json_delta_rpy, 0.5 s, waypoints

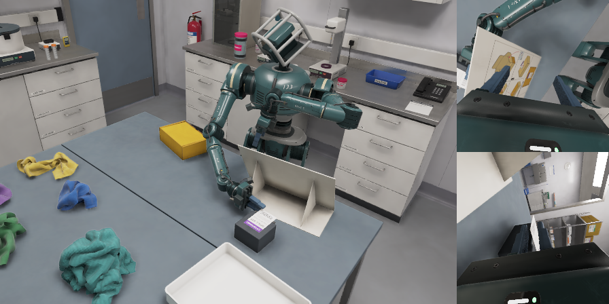R 591 135 79, 31 95 -9, 2 9 100, 20. L 366 24 262, 0 -22 -98, -100 -4 1, 89. Base. Camera 1676 434 1028, -78 -33 -53, -41 91 4

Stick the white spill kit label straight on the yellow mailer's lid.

{"right": {"position": {"x": 0.0, "y": 0.2, "z": -0.1}, "rotation": {"roll": -0.1, "pitch": 0.0, "yaw": -0.1}, "grip": 0.11}, "left": {"position": {"x": 0.0, "y": 0.1, "z": 0.0}}}
